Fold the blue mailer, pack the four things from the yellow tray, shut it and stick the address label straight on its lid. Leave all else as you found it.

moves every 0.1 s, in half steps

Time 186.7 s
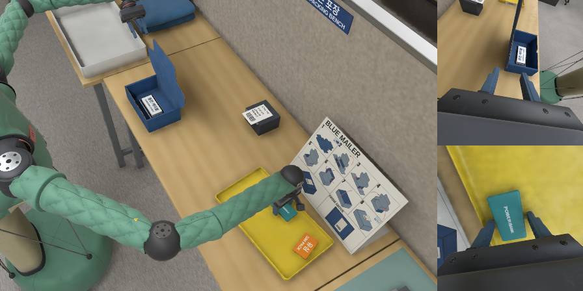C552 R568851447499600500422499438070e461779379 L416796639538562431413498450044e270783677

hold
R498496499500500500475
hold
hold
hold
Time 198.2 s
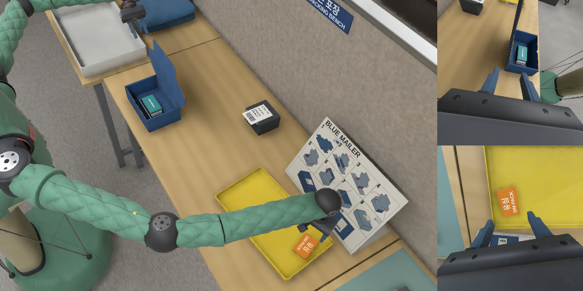C552 R587827410499600501423499564071e462770382 L417796639538562431413498450044e270782677

hold
R497496500500500500500
hold
R496518502500500500504
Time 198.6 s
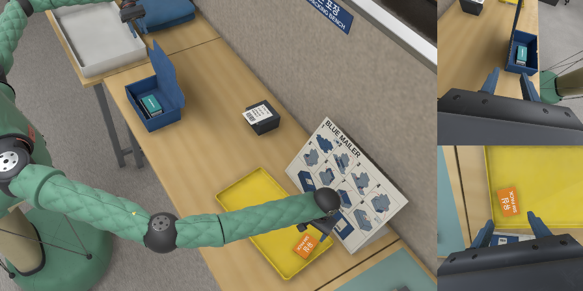C552 R587827410499600501423499564071e462770382 L416796639538562431413498450044e270782677

R496554502
R494582501
R496588502
R496576502
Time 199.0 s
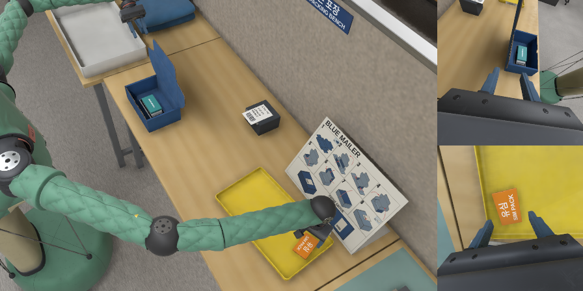C552 R586842410499600501423499564075e463777382 L416796639538562431413498450044e270782677

R494554501
R496530499
R497512500
hold
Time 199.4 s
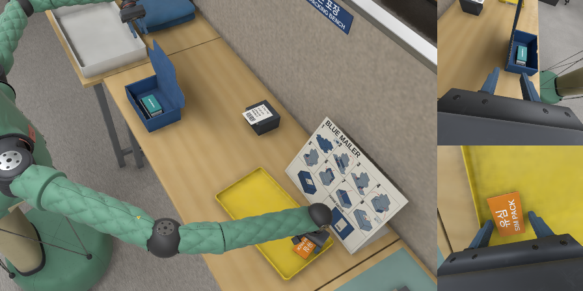C552 R586852410499600501423499564075e463781383 L416795639538562431413498450044e270782677

R496496502
R496496502500500500470
hold
R497496500
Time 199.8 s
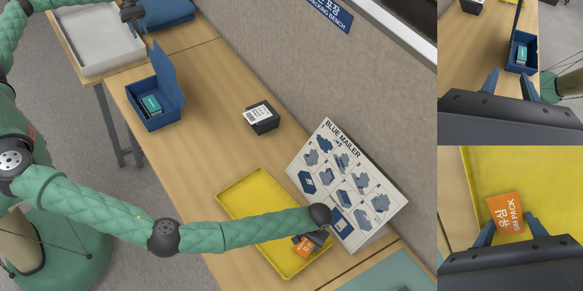C552 R586852410499600501423499564057e463781383 L416796639538562431413498450044e270782677

hold
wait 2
R497492500
R497478500
R497458500
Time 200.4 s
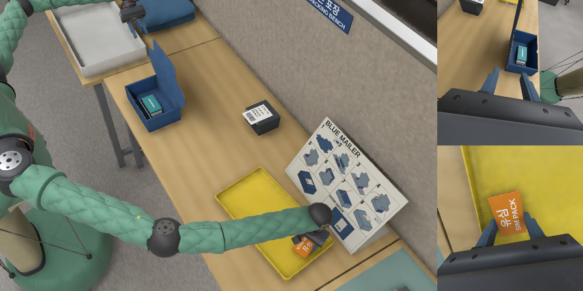C552 R586851410499600501423499564056e463780383 L417796639538562431413498450044e270782677

R496430499
R496408499
R496394499e509458521 Le514506500
R496400502
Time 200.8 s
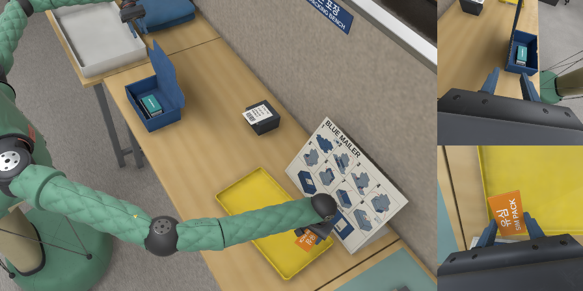C552 R586834410499600501423499564056e462773381 L416795639538562431413498450044e270782677

R496434502
R497478500
hold
hold
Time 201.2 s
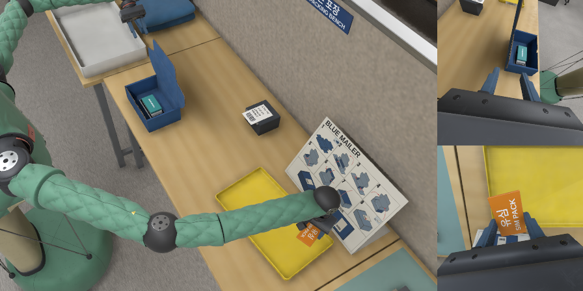C552 R586826410499600501423499564056e462769382 L416796639538562431413498450044e270783677

R462494530500488500500
R427492559500476500500
R411492572500470500500
R415494572502472501500
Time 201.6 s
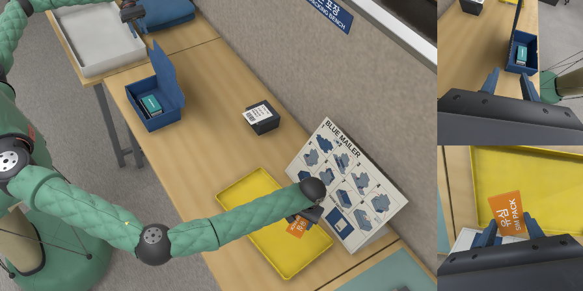C552 R575825420500600500415500553056e457769371 L416795639538562431413498450044e270782677

R417496573502472501500
R414498574502470501500
R414496574502470501500e494498488
R413494576502472501500e494496491
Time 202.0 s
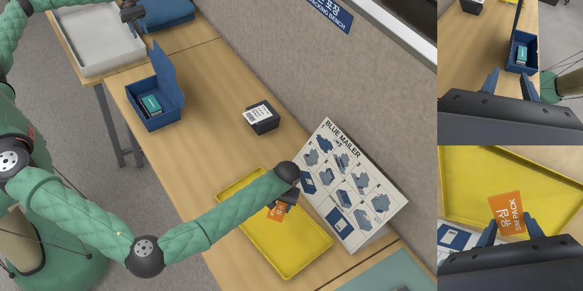C552 R557826436500600500406500533056e452769363 L417796639538562431413498450044e270783677

R415494572499472502500e498500499
R415496572499472502500e502502504
R415498572502470501500e502502504
R414492574502470501500
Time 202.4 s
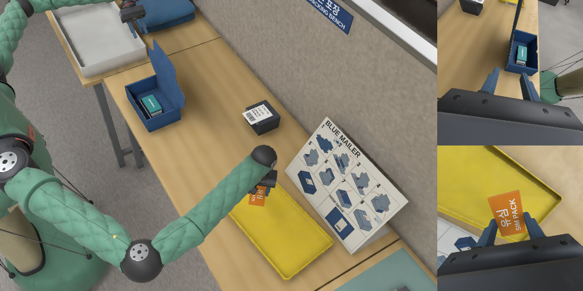C552 R539825451500600500401500513056e450769360 L416795639538562431413498450044e270783677

R413496571500472500500
R415496572499472502500
R416496571500472503500
R415496572502470501500
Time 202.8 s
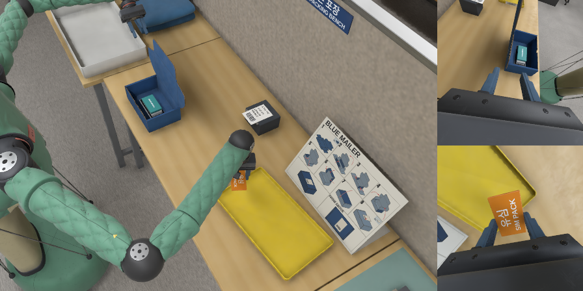C552 R524825464500600499400500495056e451769361 L416795639538562431413498450044e270783677

R416498571502470501500e518498527
R415496572500472500500e522494535
R416496571500472500500e522492538
R417496569502472501500
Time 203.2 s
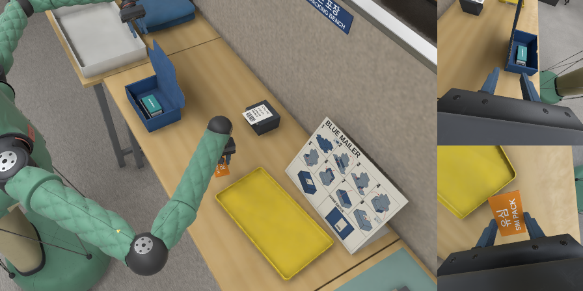C552 R504825481500600499404500471056e454768365 L416796639538562431413498450044e270783677

R416496571502472501500
R417496569499472502500
R416498571499476502500
R417496569502484501500e529496557
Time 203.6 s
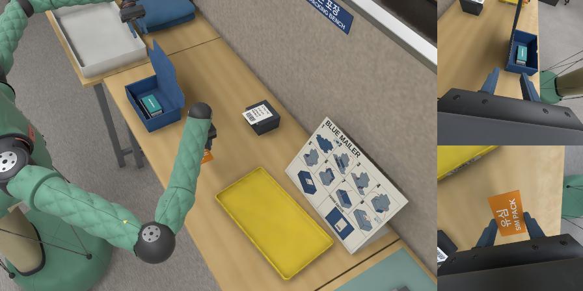C552 R486824497500600499412499453056e458767374 L416796639538562431413498450044e270783677

R416496571502490501500e530492562
R417496569e531496568
R419498570e531498578
R421498574e531496585
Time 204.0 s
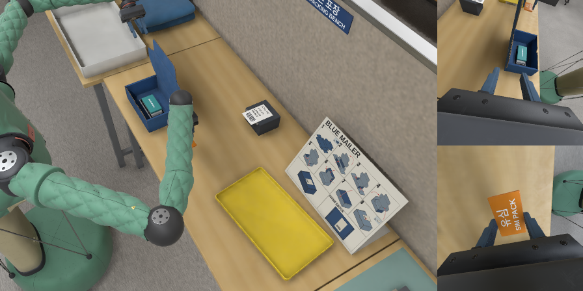C552 R470824510499600499414499449056e464765387 L416796639538562431413498450044e270783677

R430496578e530496590
R433496585e530498600
R440498590e528500610
R446500591e523498609
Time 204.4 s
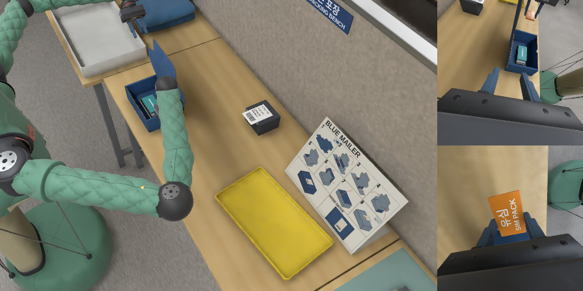C552 R456824528499600499414499449056e470764406 L416796639538562431413498450044e270783677

R447498592
R448496591
R446498591
R446498591
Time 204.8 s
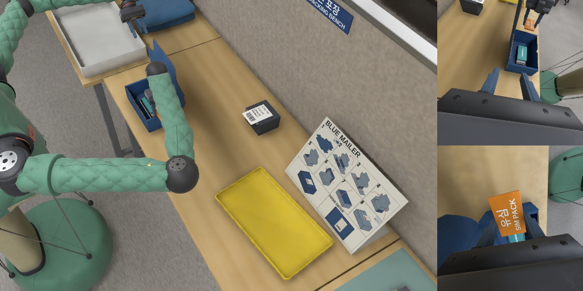C552 R443825551499600499414499449056e473763429 L416796639538562431413498450044e270783677

R448498591e499498616
R448500591
R448508591
R453526582
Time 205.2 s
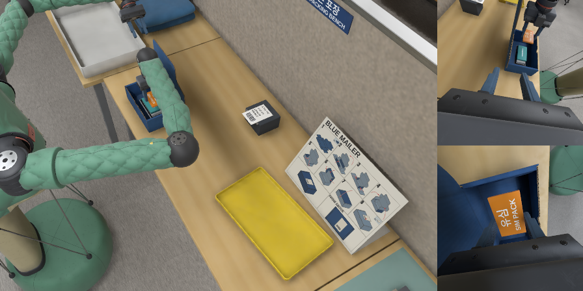C552 R432826572499600499414499449056e472762453 L416796639538562431413498450044e270783677

R465558556
R480582532
R492568511
R496540502
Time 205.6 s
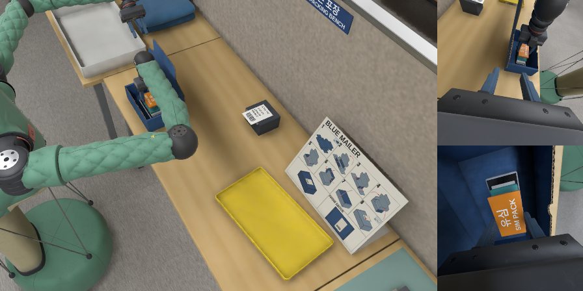C552 R427840581499600499414498449056e471771463 L416796639538562431413498450044e270783677

R500518497
R498514496
hold
hold
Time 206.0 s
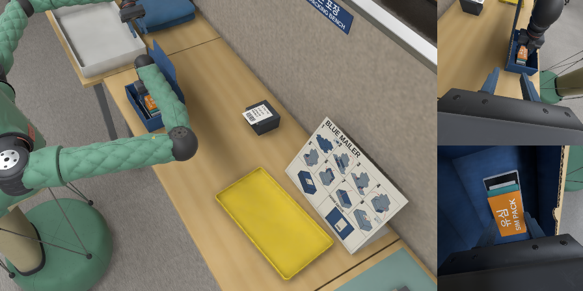C552 R427843581499600499414499449056e471772463 L416796639538562431413498450044e270783677

hold
R498498499500500500514
R500496497
R500494497
R500492497
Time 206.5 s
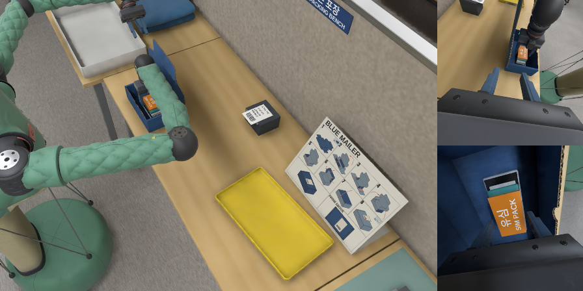C552 R427843581499600499414499449070e471772463 L416796639538562431413498450044e270783677

R498484499
R501474496e498486506 L501498491
R506442487 L519510462501500498500
R514416476 L538522432
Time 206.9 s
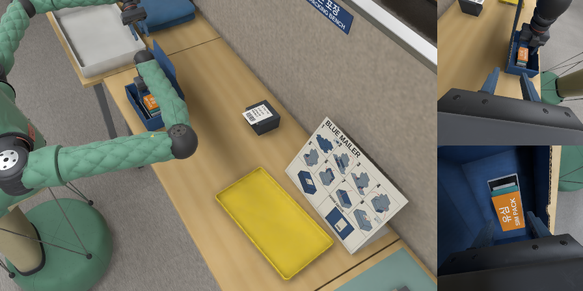C552 R428834580499600500414499449070e471768462 L419798634539561431413499450044e272784677

R527416455508500503500 L549530417502502497500e560512501
R539434434514500508485 L551530414
R544456421521500512500 L550528415502500497500
R544474416526500516500 L544528421
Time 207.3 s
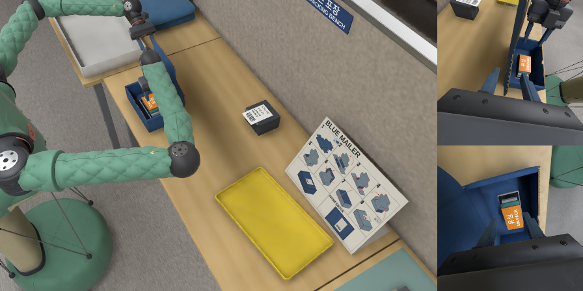C552 R436822566493599511414500449055e473765442 L430805617539562432413501451044e283786677

R547480413527500517500 L531520441501500498500
R547480413530500516500e488540350 L517510465
R545478415530500516500 L506502485e521506498
R547478413529500518500 L499498494501500498460
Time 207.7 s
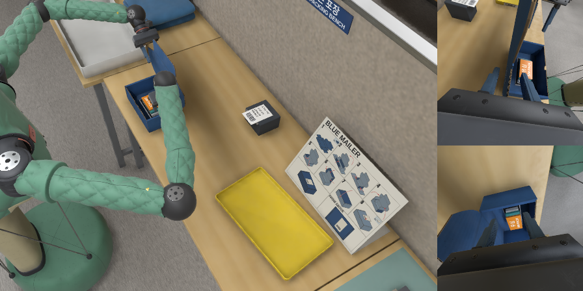C552 R445819550483594530414501449055e471773408 L434808610539562432413502451044e289788676

R551478416529500518500 L498494499501500498460
R556482424528500515500 L500500497500500500460
R572474450530500516500 L501498498500500500479
R585470484531498519500
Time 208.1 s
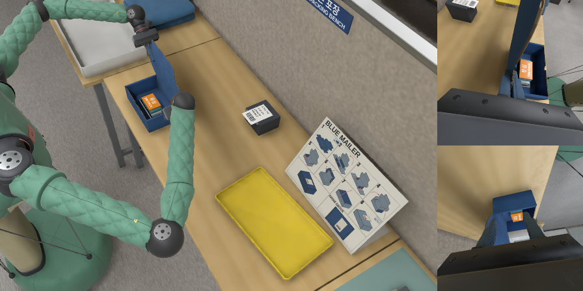C552 R458814535472582549414501449055e463780382 L434807610540562432413502451003e289788676

R592470516531498519500
R594470534530500516500
R591470544527500514500e517528546
R585472550519500511500
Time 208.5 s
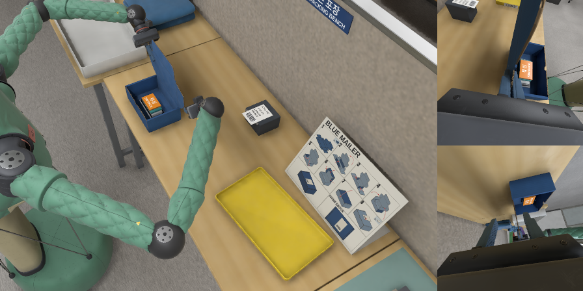C552 R480807542461564566414501448055e463787384 L434807610540562432413502451003e289788676

R552484566511500505500
R515500579
R483512573
R464518551
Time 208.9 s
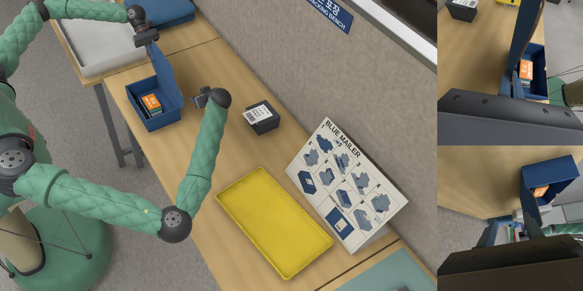C552 R483808556460562568414501448055e468790398 L434807610540562432413502451003e289787676

R451520517
R440516492
R432508482e493504478
R426502487e496496485
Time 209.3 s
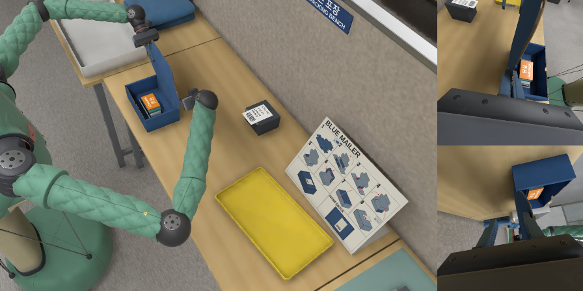C552 R472811556461562568414502449054e467791395 L434807610540562432413503451003e289788676

R427498510e503498507
R435498533
R454498548
R470498553
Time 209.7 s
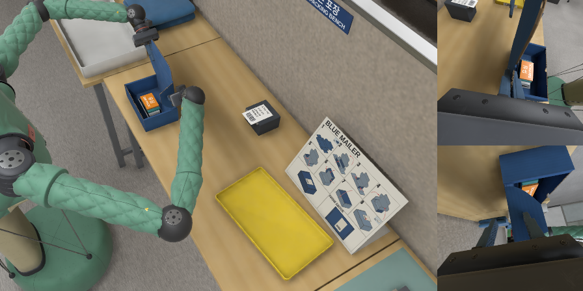C552 R459812561460562568415502448055e468790399 L433807611539562432413502452003e289788676

R484498550
R492496543502502501479
R491496533
R488496521500502500460
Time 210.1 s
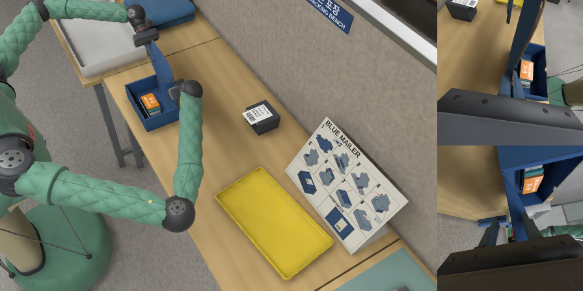C552 R456812570460562568414501449038e470790407 L434807611540562432413502451003e289787676

R492496511501500498460 L500498493500500500500
R497496505501500498473
R502498501 L499498494
hold
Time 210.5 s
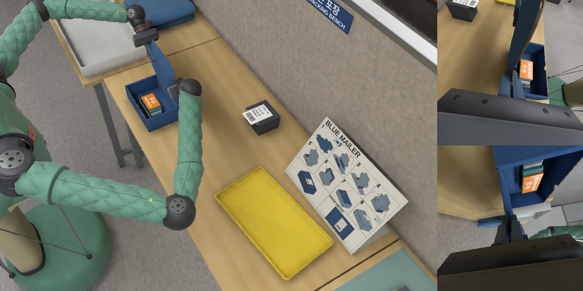C552 R456812572460562568415502448007e470790409 L434807611540562432413502451003e289787676

R500498500
hold
L499498494500500500533
L496498495
L490496500501502498500
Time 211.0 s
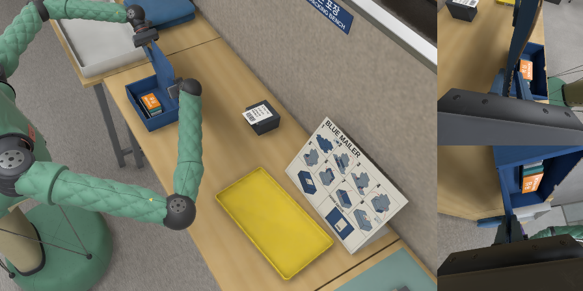C552 R456812572460562568415502448007e470790409 L433807610540562432413502451034e289788676

L472488536
L453480574500500500520
R498498499500502500500 L441474595
L446476594e448490500
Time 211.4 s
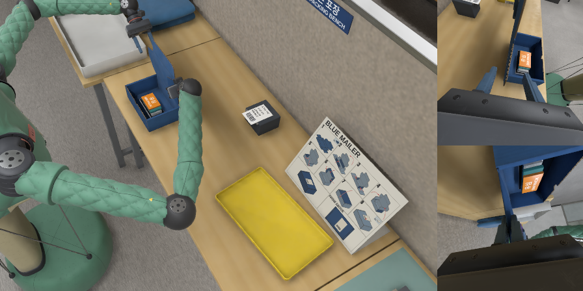C552 R456812572460562568414502448007e470790409 L423804627540562432413503451056e278787677

L481486589
L521498578
L558518543
L574530506
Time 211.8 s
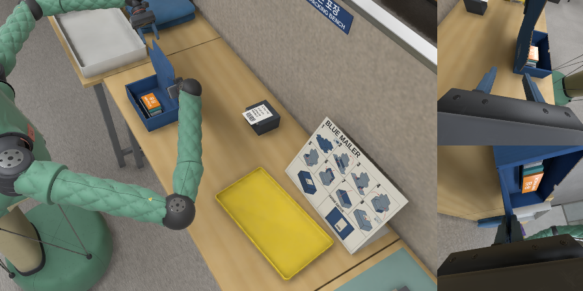C552 R456812572460562568414501448007e470790409 L429805640540562432413502451056e280787677

L558530470
L529524452e541512497
L492518448e506508499
L467514450501500498500e480506501
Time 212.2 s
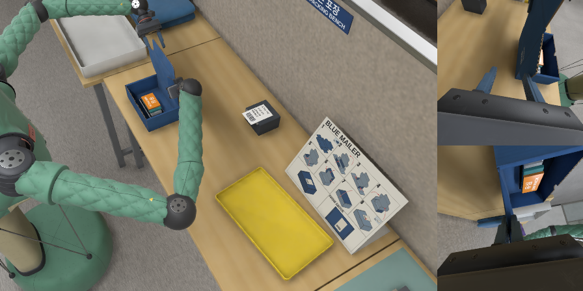C552 R456812572460562568414501448007e470790409 L434811633540562432413502451056e286789676

L452508447
L453504438
L473502427
L497500427
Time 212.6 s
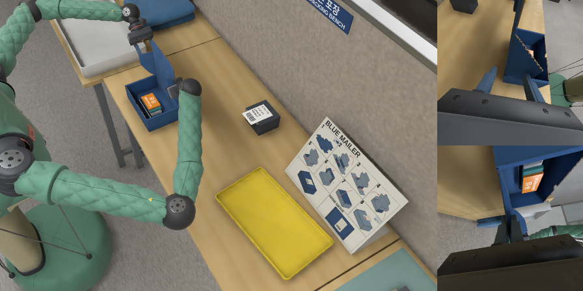C552 R456812572460562568415502448007e470790409 L426812619540562432413503451055e279789677

L519498435
L531498449
L536498462e553502498
L531496473500500500478e548500497
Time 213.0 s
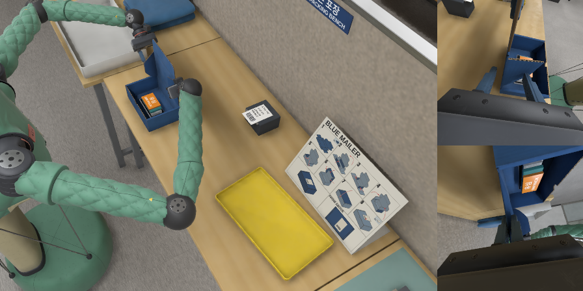C552 R456812572460562568414501448007e470790409 L431813610540562432413503451056e287789676

L523494474
L513496478500498500460
L508496486500498500466
hold
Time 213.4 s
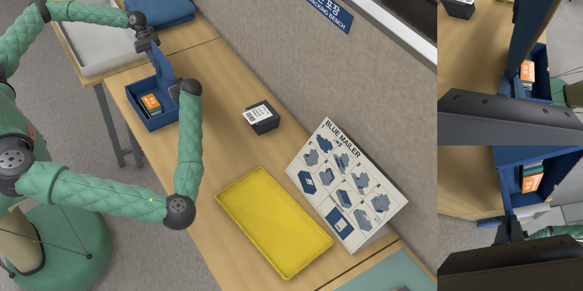C552 R456812571459562567415501447007e470790409 L435812607540562432413502451006e291789676

hold
hold
R499498502502504501510
R499498502502504501509
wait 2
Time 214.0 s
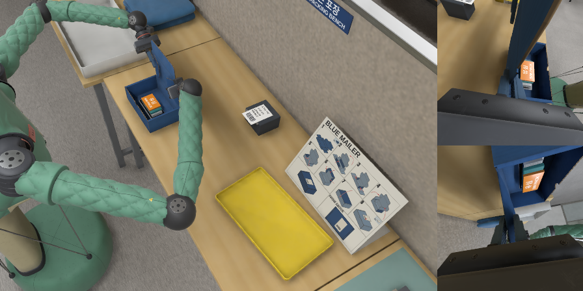C552 R456812572460562568415501448016e470790409 L435812606540562432413502451006e291789676

R496496492501502498518
R487498481502500497500
R483496469502498497529
R489494460
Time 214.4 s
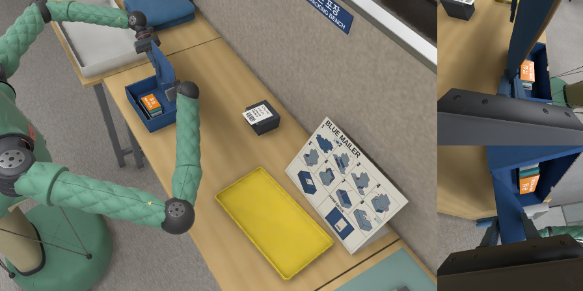C552 R454812569461562568415503448045e470790405 L435812606540562432413503451006e291789676

R505486447
R520476433e487490449
R532462434495500497500
R536452452486500492500
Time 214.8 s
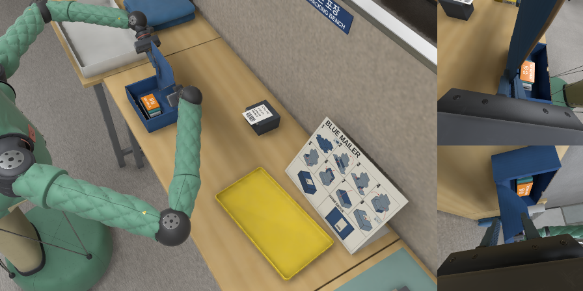C552 R457807556461563568415504448045e467787394 L435812606539562432413502452006e292789676

R536450474479500488500
R534452490474502484500
R534454500469502481510
R532454510469500481500
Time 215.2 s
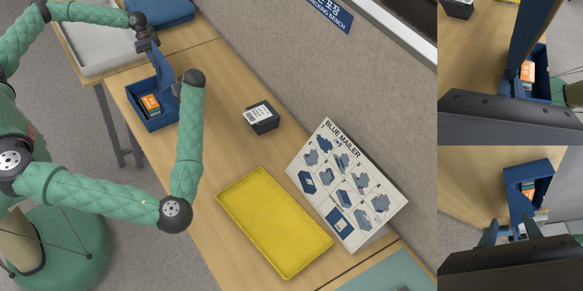C552 R466796553471580553415503448055e469775399 L435812606539562432413502451006e292789676

R532456517469502481500
R530460523469502481500
R526460528469502481500
R521462532469502481500
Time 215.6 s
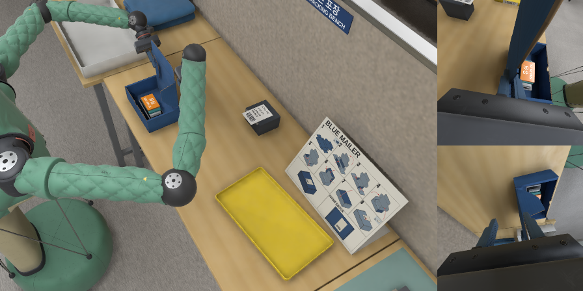C552 R472789558481591536415503448055e471761414 L435812606539562432413502451006e292789676

R511464537469500481500e503434600
R497472542469500481500e499436606
R484480547469502481500e493442610
R473488545469502481500
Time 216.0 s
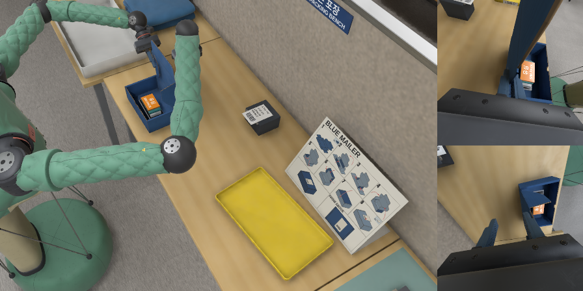C552 R472784569496599512414502448055e471747434 L435812606540562432413502451006e292789676

R466490549475500483500
R456490559485500490500
R449492572493502495500
R446492577
